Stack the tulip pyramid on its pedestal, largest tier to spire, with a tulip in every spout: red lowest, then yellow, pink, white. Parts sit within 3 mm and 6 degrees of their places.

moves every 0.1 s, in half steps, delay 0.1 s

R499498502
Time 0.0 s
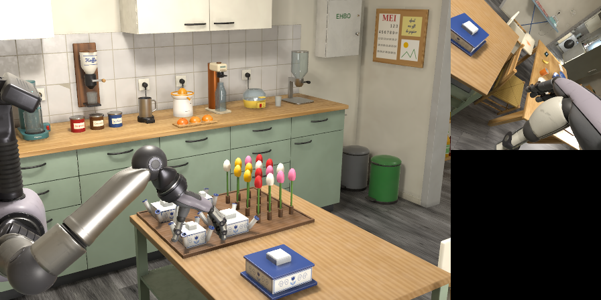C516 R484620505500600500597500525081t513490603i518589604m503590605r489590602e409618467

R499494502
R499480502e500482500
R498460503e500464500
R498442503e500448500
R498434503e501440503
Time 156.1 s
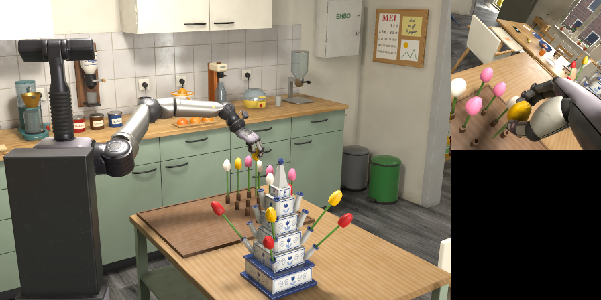C516 R531639715522597509564492424024t513518604i520554605m505555605r492535551e432594712

R540458338464512506500
R541462336465512505500
R541462336466514503500
R541462336467512501500
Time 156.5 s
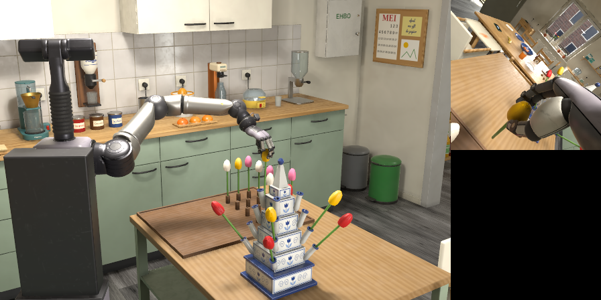C516 R538632688519597488560479423024t513518604i521554605m505555605r492535550e440592708

R543460337469512501500
R543460344477508500500
R540462354486506501500e565494450
R534466372
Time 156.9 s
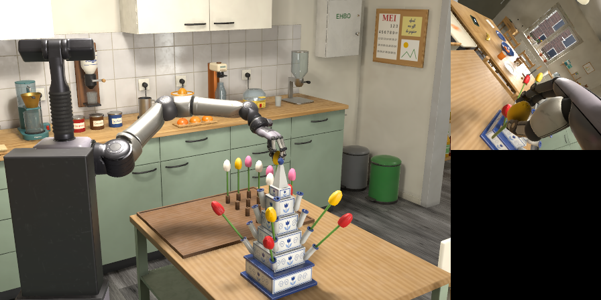C516 R544627665517595473556468423024t513518604i521554605m505555605r492535550e448592703

R527472395496502500500
R519482425
R509490457
R503496479
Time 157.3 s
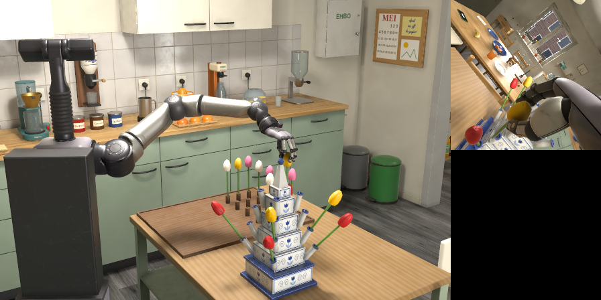C516 R550622645516594470555466424024t513518604i521554605m505555605r492535550e456590695

hold
hold
hold
hold
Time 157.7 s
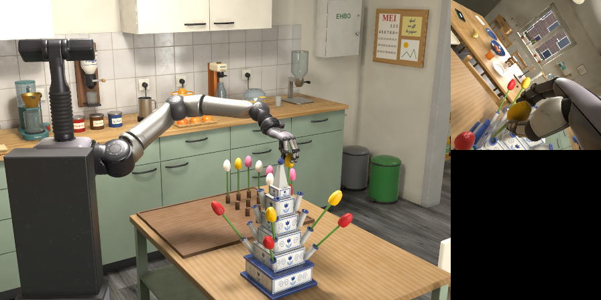C516 R551622644516594469555466424024t513518604i521554605m505555605r492535550e456589694

hold
R496498502
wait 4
R498502499501502503500
R499504495500502504500
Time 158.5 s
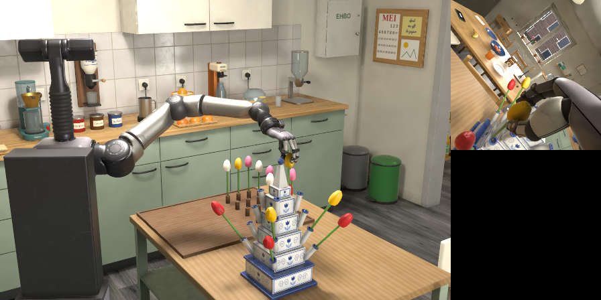C516 R550622644516594469555466424024t513518604i521554605m505555605r492535550e456589694

R497506493500502504500
R496508491500502504500
R493510491
R494516490
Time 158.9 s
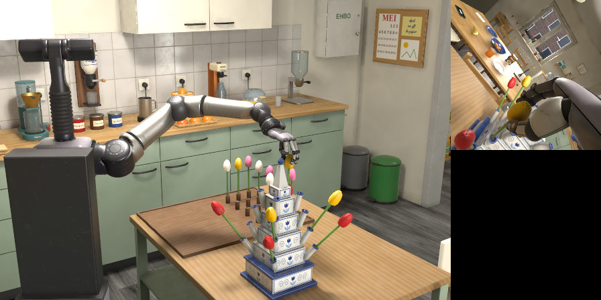C516 R550623643513594469555467423024t513518604i521554605m505555605r492535550e458590693

R494524487
R492532482
R493536480
R492536479
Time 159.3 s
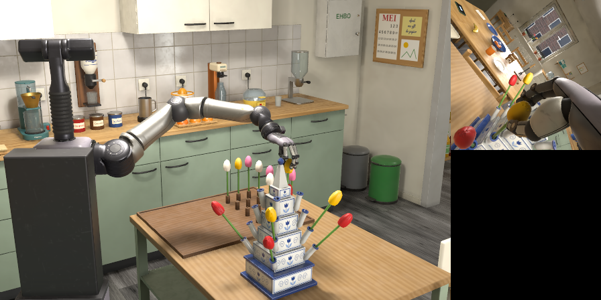C516 R550628640513594469555467423024t513518604i521554605m505555605r492535550e458591694

R492530482
R492524486
R493514491
R496506495
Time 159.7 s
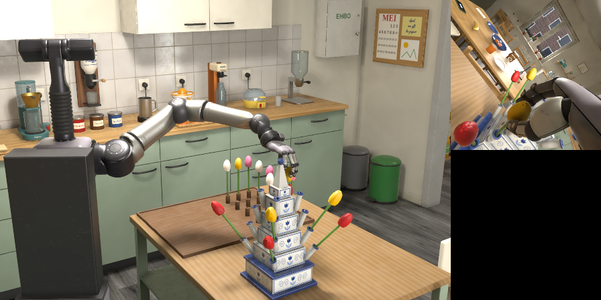C516 R549633638513594469555467423024t513518604i521554605m505555605r492535550e458592694

hold
hold
Rt499505499
Rt500502500i500499500m500499500
R498500499t500499500i500501500m500501500
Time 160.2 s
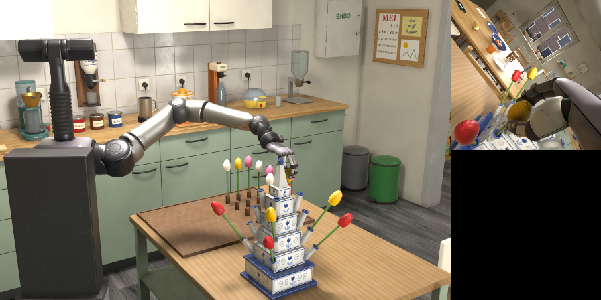C516 R549633638513594469555467423025t513517605i521554605m505555605r492535550e458592694

R498496499t500498500i500503500m500502500
R500482507t500497500i500504500m500504500
R503464518t500496500i500505500m500505500
R501454533t500490500i500514500m500513500r500499502
R499454548502498501500t500493500m500512500r500499504
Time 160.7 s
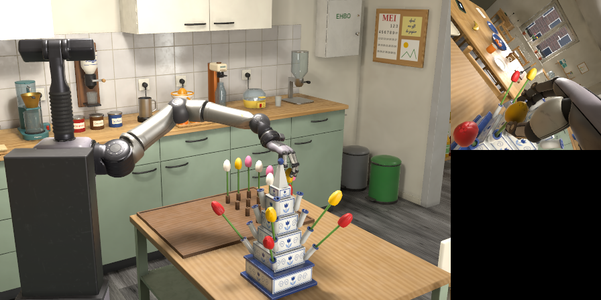C516 R549630639513594469555467423033t513514605i521559605m505560605r492535550e458591694

R489466584505494503500i499509500r500499504
R479478618510488506500r500500503
R466496643513482510500r500500502
R459508655516478512500
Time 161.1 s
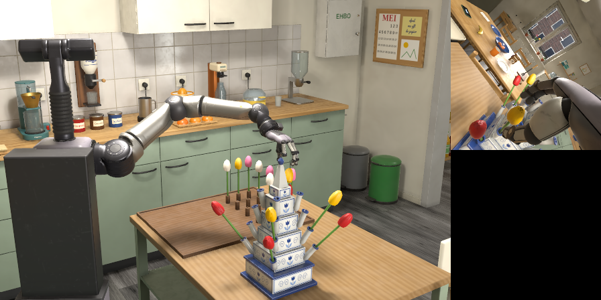C516 R548625653512595473558471424050t513508605i520570605m505571605r492534554e452589698

R456518657518476513500
R454526656518474513500
R451532653519472511500
R448536651519472511500
